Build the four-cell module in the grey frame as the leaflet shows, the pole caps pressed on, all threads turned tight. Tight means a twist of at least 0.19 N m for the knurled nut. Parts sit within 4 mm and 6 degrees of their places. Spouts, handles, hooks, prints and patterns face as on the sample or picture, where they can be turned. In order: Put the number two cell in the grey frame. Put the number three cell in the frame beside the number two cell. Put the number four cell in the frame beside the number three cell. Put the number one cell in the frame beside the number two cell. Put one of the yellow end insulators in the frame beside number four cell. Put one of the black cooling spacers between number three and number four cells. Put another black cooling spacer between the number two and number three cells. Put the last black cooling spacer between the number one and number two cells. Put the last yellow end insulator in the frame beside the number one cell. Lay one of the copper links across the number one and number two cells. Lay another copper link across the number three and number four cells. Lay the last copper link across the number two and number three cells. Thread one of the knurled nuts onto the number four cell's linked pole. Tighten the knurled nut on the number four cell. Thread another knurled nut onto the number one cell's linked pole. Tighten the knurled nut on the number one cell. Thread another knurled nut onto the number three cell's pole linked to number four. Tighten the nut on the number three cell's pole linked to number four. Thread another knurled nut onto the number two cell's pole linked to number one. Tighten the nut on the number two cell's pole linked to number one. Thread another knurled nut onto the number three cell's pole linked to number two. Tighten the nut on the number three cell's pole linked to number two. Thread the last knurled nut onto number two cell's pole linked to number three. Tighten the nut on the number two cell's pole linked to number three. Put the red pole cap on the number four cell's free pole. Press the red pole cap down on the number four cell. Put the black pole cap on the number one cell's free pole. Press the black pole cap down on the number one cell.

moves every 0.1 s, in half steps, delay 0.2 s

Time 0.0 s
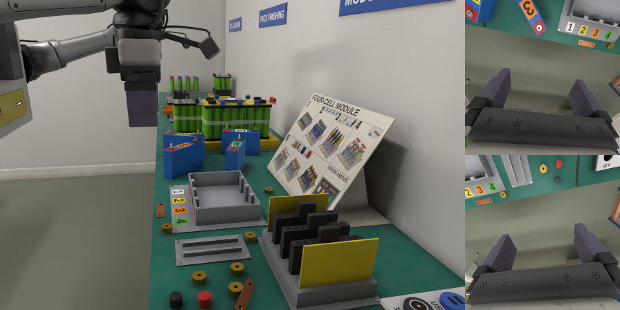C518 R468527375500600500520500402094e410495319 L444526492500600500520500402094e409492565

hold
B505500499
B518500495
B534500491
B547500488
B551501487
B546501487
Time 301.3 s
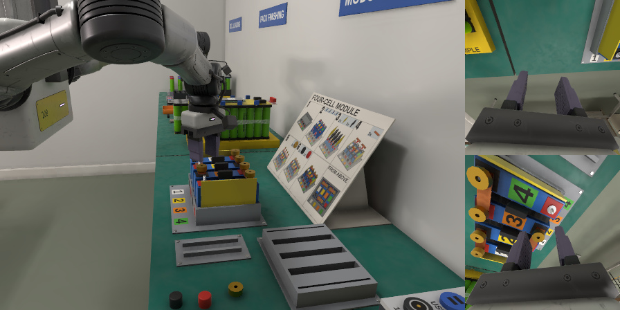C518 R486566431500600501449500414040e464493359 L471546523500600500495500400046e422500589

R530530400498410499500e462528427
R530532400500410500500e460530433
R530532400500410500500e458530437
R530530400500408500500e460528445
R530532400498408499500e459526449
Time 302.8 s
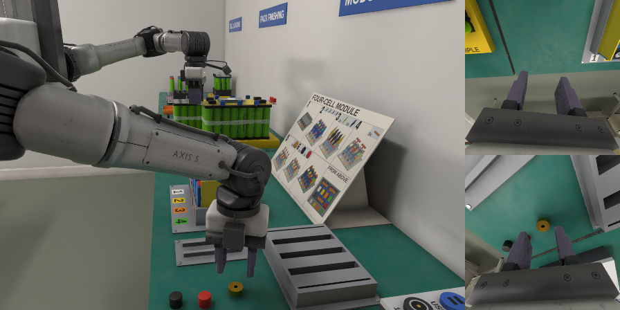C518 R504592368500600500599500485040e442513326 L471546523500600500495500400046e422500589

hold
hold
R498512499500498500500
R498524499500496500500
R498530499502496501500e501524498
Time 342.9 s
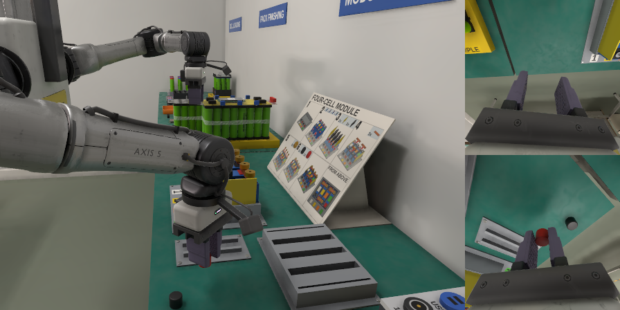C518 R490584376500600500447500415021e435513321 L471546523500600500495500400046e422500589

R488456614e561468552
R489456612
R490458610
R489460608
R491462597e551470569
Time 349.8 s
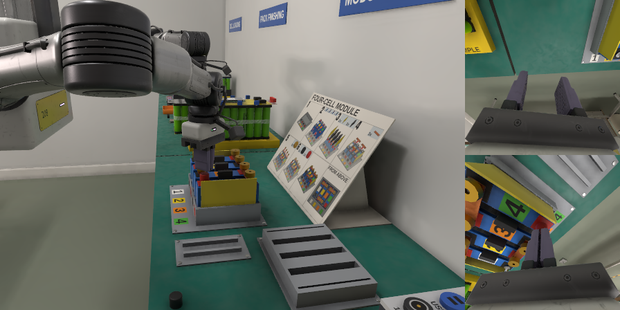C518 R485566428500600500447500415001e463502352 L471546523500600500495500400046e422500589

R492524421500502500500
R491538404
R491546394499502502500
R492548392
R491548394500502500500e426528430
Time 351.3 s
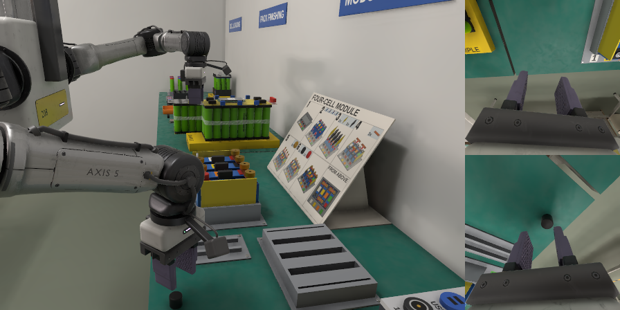C518 R479592362500600500444500417036e420518313 L471546523500600500495500400046e422500589

hold
hold
hold
R500510500
R501522498
R501530498499502502500
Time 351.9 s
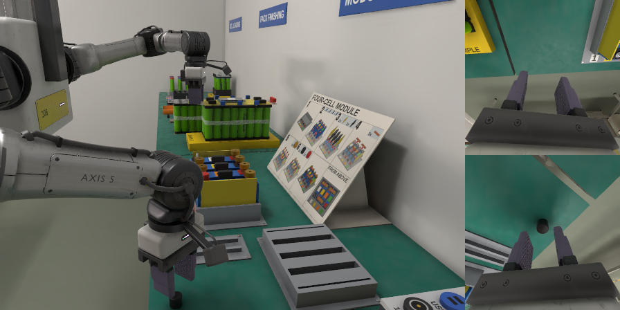C518 R479593361500600500444500417036e419518313 L471546523500600500495500400046e422500589

R500530500
R502522501
R500512500
R500504500
R500502500
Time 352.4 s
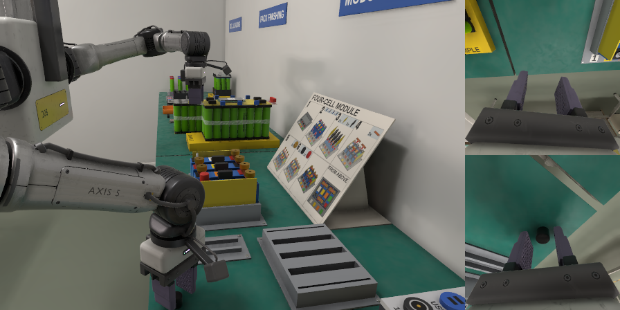C518 R479599361499600500443500418036e422519314 L471546523500600500495500400046e422500589

R500500500500500500477
hold
hold
hold
hold
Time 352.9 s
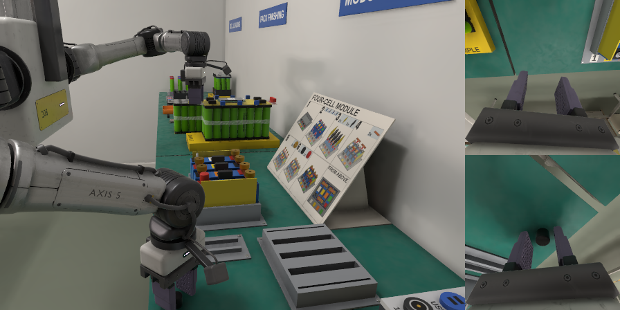C518 R479600361499600500443500418028e422519314 L471546523500600500495500400046e422500589

hold
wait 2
R500484500500500500490
R501464503
R501438510
R500420519
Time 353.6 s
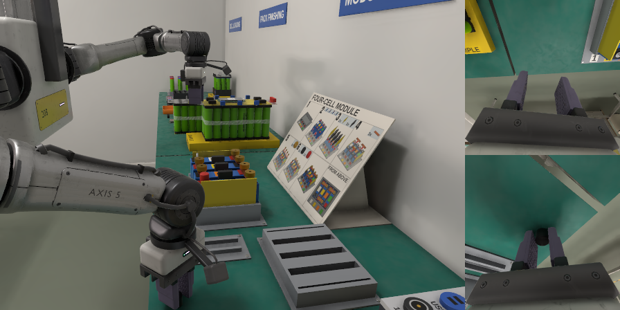C518 R479596361500600500443500418021e421519314 L471546523500600500495500400046e422500589

R500418540
R498428565e529474514
R499444593e555470526
R500460610e575464542
R497470618
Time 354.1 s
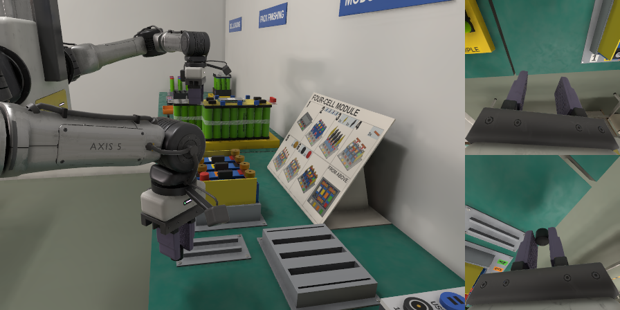C518 R479578372500600500443500418021e425514316 L471546523500600500495500400046e422500589

R496474619
R497476622
R498476620e582470575
R498476620e581470589
R496474619e575472594
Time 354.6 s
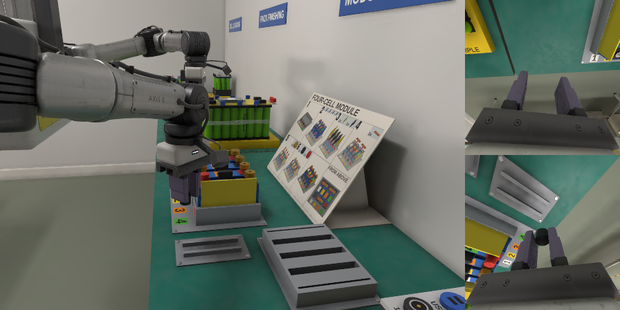C518 R479570404500600499443499418021e449505334 L471546523500600500495500400046e422500589

R496474619e567472599
R498476620e561476604
R498476620e553478606
R496476619e544478608
R495476617e535482607
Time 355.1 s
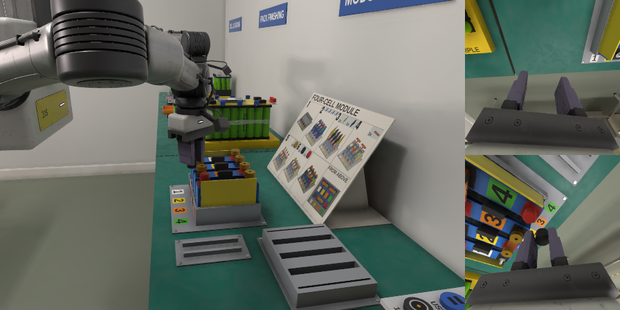C518 R478563437499600499443499418021e467498361 L471546523500600500495500400046e422500589

R496480612e528486607
R497496596e521498592
R498512580e516510578
R500528555e512518555
R501538532e509522534
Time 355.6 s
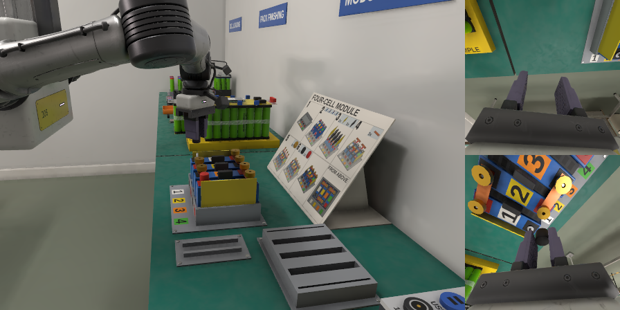C518 R477559466499600499443499418021e474496388 L471546523500600500495500400046e422500589

R500534512e506520513
R499522504e503510507
R500510500
hold
hold
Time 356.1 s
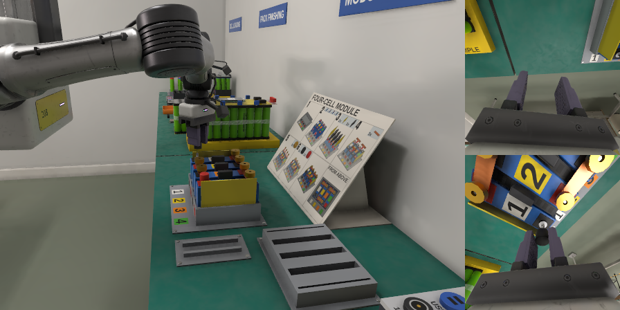C518 R477567472500600500443500418021e476500393 L471546523500600500495500400046e422500589

R498508499
R497514501502498501500
R497516501
R500516500500500500500
R500516500
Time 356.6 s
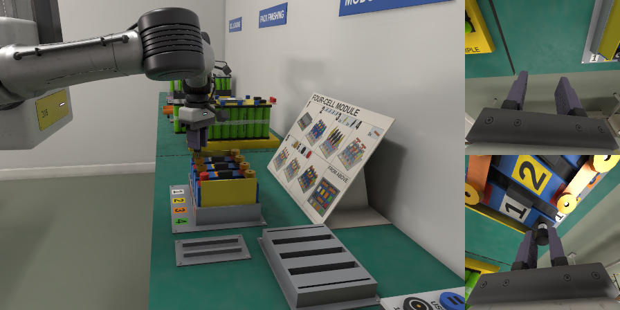C518 R477569472499600501444500417021e476502393 L471546523500600500495500400046e422500589

R500516500
R500514500
R500512500
hold
hold
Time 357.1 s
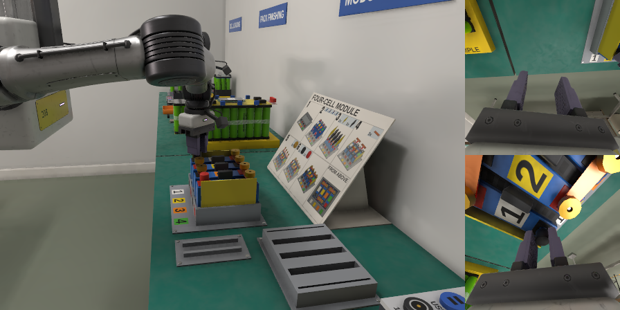C518 R477573472499600500444500417021e476504394 L471546523500600500495500400046e422500589

R500500500
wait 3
R500502500500500500510
R500504500500500500508
hold
hold
R500500500
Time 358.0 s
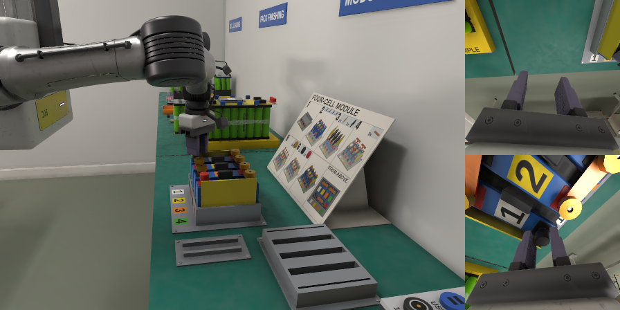C518 R477573472499600500444500417029e476504394 L471546523500600500495500400046e422500589

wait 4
R500492500
R500484500
R500482500
R500488500
R500494500
hold
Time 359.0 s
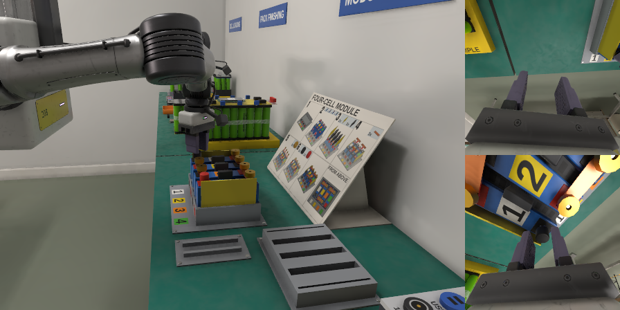C518 R477570472499600500444500417029e476502393 L471546523500600500495500400046e422500589

hold
R500500500501500498477
hold
R500500500500500500500
hold
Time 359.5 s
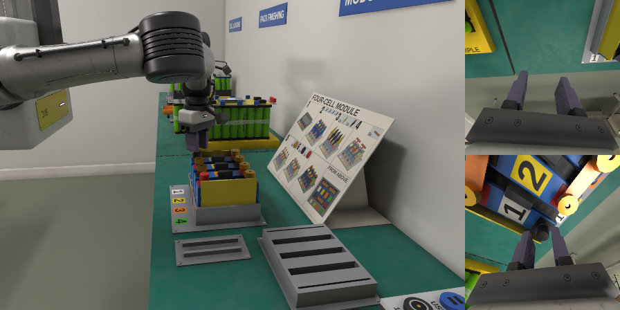C518 R477570472500600501444501417029e476502393 L471546523500600500495500400046e422500589

hold
hold
hold
hold
R500504500
R500508500
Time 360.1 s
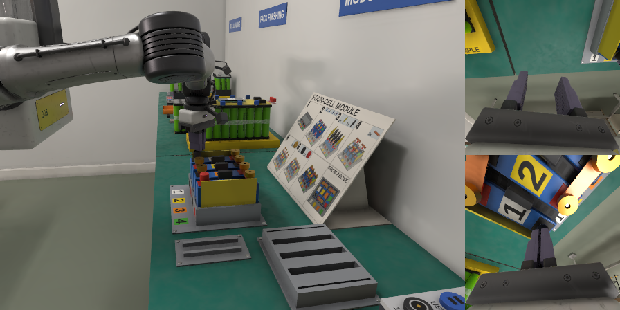C518 R477570472500600501444500417002e476502393 L471546523500600500495500400046e422500589

R500512500
R500514500
R498516499
R498520499
R498522499
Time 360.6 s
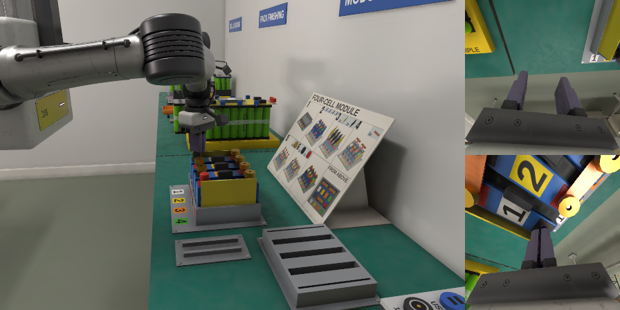C518 R477571472500600501444500417002e476503393 L471546523500600500495500400046e422500589

hold
hold
R500500500
R498478499500500500540
R489440498500500500540
R477410495500500500540e488444490
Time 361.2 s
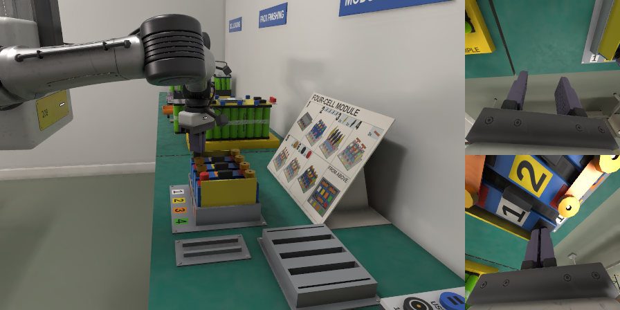C518 R476568472499600500444500417002e476503393 L471546524500600500495500400046e422500589

R459408493500500500540e483434489
R443424492500500500540e483444489
R441446492500500500538
R448462492
R463476495
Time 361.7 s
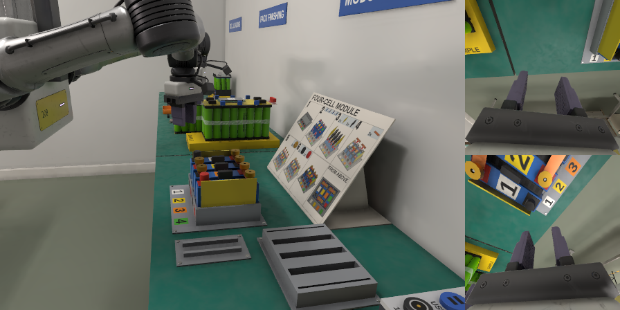C518 R465549470500600501444500417040e472489390 L471546523500600500495500400046e422500589

R479488496
R489496498
hold
hold
hold
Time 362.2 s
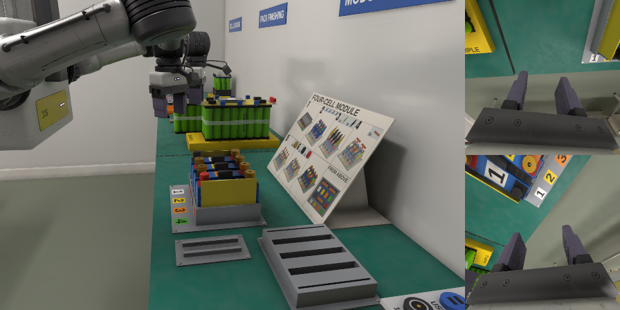C518 R460546469500600501444500417060e471486389 L471546523500600500495500400046e422500589

hold
hold
hold
hold
hold
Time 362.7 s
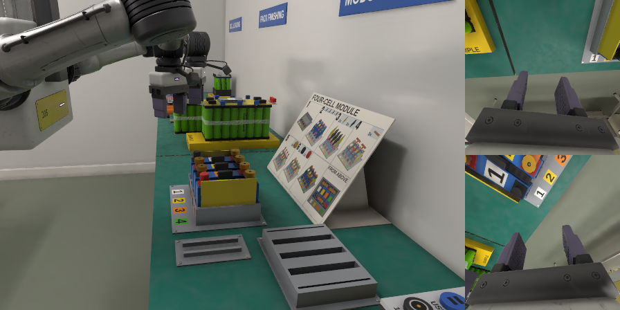C518 R460546469500600501444500417060e471486389 L471546523500600500495500400046e422500589

hold
hold
hold
hold
hold
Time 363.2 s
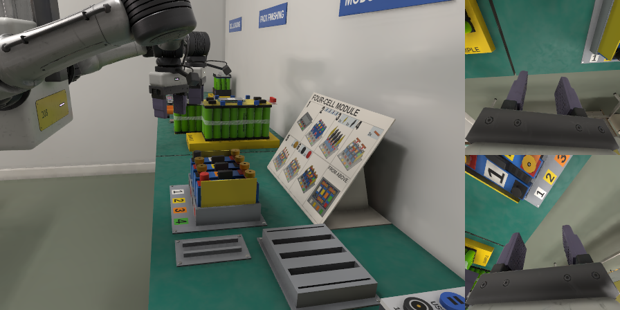C518 R460546469500600501444500417060e471486389 L471546523500600500495500400046e422500589

done
